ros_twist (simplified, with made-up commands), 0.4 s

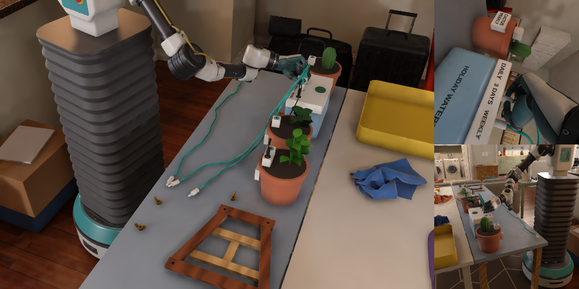R 358 -662 962, -5 -91 -41, 99 -9 7, 1, tips 15 36 106, 19 57 108, 6 46 62, -10 43 56, -22 42 51. Base. Camera -1017 -1263 1844, 62 46 -63, 61 -80 2

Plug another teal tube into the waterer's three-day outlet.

twist: {linear: {x: 0.000, y: -0.001, z: 0.004}, angular: {x: 0.00, y: 0.00, z: 0.00}}
gripper: {position: 0.000}
thumb: {thumb_x: -0.005, thumb_y: -0.012, thumb_z: 0.011}
index: {index_x: -0.002, index_y: 0.011, index_z: 0.011}
middle: {middle_x: 0.000, middle_y: 0.000, middle_z: -0.003}
ring: {ring_x: 0.000, ring_y: 0.002, ring_z: -0.002}
little: {little_x: -0.001, little_y: 0.003, little_z: -0.003}
cmd_vel: {linear: {x: 0.000, y: 0.000}, angular: {z: 0.000}}
